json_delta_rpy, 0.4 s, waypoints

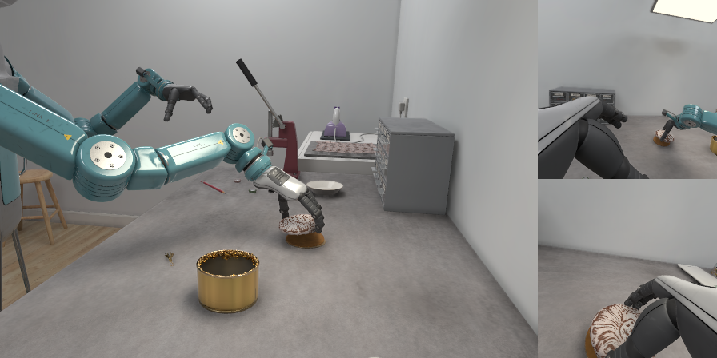R 736 -317 811, 41 11 -90, 37 -93 6, 85, tips 15 -5 125, 21 91 126, 4 99 125. L 580 105 1012, -12 -79 -60, -90 34 -27, 96, tips 15 12 123, 21 -106 124, 4 -106 125. Camera 317 -1096 1120, 39 89 -24, 92 -39 2

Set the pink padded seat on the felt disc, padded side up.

{"right": {"position": {"x": 13.5, "y": 3.7, "z": -26.0}, "rotation": {"roll": -0.6, "pitch": -0.4, "yaw": 0.5}, "grip": 0.72, "thumb": {"thumb_x": -0.5, "thumb_y": 5.9, "thumb_z": 1.0}, "index": {"index_x": 0.0, "index_y": -0.8, "index_z": 0.2}, "middle": {"middle_x": 0.0, "middle_y": -4.5, "middle_z": 0.1}}, "left": {"position": {"x": -0.1, "y": 0.0, "z": 0.3}}}
